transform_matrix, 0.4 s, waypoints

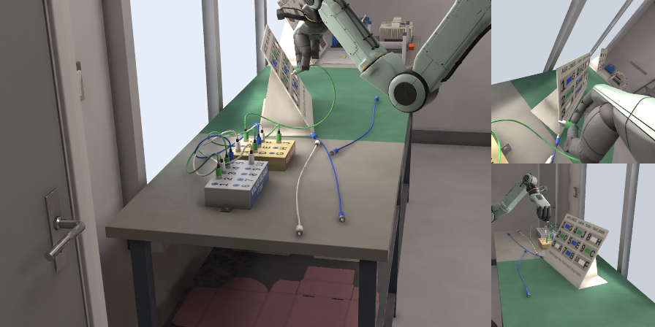R 587 -289 214, 4 2 -100, 28 -96 -1, 0, tips 22 41 129, 24 67 132, 8 54 76, -13 52 68. Base. Camera 274 1637 673, 23 -91 -35, -97 -23 -4
matrix: 0.959 0.282 0.041 0.587 0.281 -0.959 0.022 -0.289 0.045 -0.010 -0.999 0.214; gripper: 0.000; thumb: 0.022 0.041 0.129; index: 0.024 0.067 0.132; middle: 0.008 0.054 0.076; ring: -0.013 0.052 0.068
base: 0.000 0.000 0.000

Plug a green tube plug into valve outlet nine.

matrix: 0.723 0.682 -0.109 0.683 0.674 -0.731 -0.100 -0.256 -0.148 -0.001 -0.989 0.263; thumb: 0.025 0.058 0.120; index: 0.028 0.050 0.121
